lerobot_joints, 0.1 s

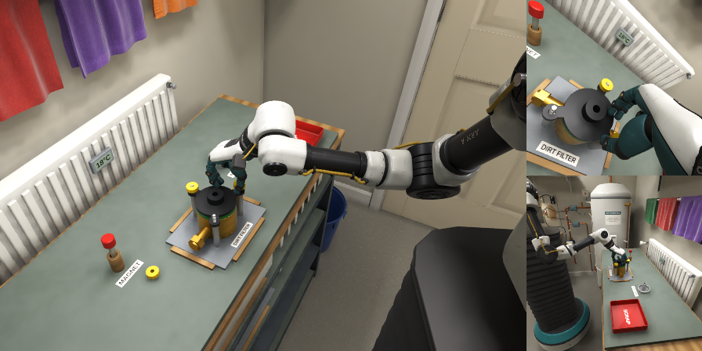R joints 0 31 106 11 -73 34, 445 -413 129, 0 0 -100, 90 -43 0, 33, tips 17 23 124, 23 71 125, 7 72 125, -10 40 66, -21 39 59. Torso joints 447. Base. Camera 336 233 756, 3 -74 -67, -100 -6 2
{"j1.pos": 0.3, "j2.pos": 30.5, "j3.pos": 106.2, "j4.pos": 10.9, "j5.pos": -73.1, "j6.pos": 34.0, "grip.pos": 35, "thumb_x.pos": 17.0, "thumb_y.pos": 23.1, "thumb_z.pos": 124.2, "index_x.pos": 23.4, "index_y.pos": 71.5, "index_z.pos": 125.4, "middle_x.pos": 6.8, "middle_y.pos": 71.5, "middle_z.pos": 125.3, "ring_x.pos": -9.7, "ring_y.pos": 40.4, "ring_z.pos": 65.7, "little_x.pos": -21.3, "little_y.pos": 38.6, "little_z.pos": 59.3, "t1.pos": 447.1, "forward.pos": 0.0, "left.pos": 0.0, "turn_left.pos": 0.0}

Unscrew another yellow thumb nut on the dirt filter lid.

{"j1.pos": -5.7, "j2.pos": 35.5, "j3.pos": 110.5, "j4.pos": 13.3, "j5.pos": -71.4, "j6.pos": 38.6, "grip.pos": 37, "thumb_x.pos": 15.9, "thumb_y.pos": 21.1, "thumb_z.pos": 124.2, "index_x.pos": 23.4, "index_y.pos": 71.6, "index_z.pos": 125.4, "middle_x.pos": 6.7, "middle_y.pos": 71.2, "middle_z.pos": 125.3, "ring_x.pos": -9.7, "ring_y.pos": 40.4, "ring_z.pos": 65.3, "little_x.pos": -21.1, "little_y.pos": 38.5, "little_z.pos": 59.0, "t1.pos": 447.1, "forward.pos": 0.1, "left.pos": -0.2, "turn_left.pos": 0.0}
